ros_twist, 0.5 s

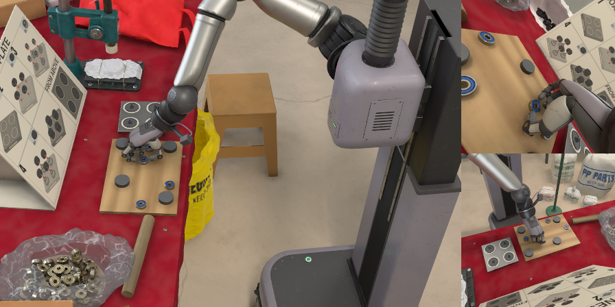R 547 -99 9, 0 0 -100, 100 4 0, 18, tips 14 18 90, 14 61 91, 5 36 63, -9 34 56. Base. Camera 586 1229 1322, -13 -71 -70, -99 14 4

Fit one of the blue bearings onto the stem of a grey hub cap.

twist: {linear: {x: 0.000, y: 0.000, z: 0.000}, angular: {x: 0.00, y: 0.00, z: 0.00}}
gripper: {position: 0.011}
thumb: {thumb_x: 0.000, thumb_y: 0.010, thumb_z: 0.000}
index: {index_x: 0.000, index_y: -0.010, index_z: 0.000}
middle: {middle_x: 0.000, middle_y: 0.000, middle_z: 0.000}
ring: {ring_x: 0.000, ring_y: 0.000, ring_z: 0.000}
cmd_vel: {linear: {x: 0.000, y: 0.000}, angular: {z: 0.000}}
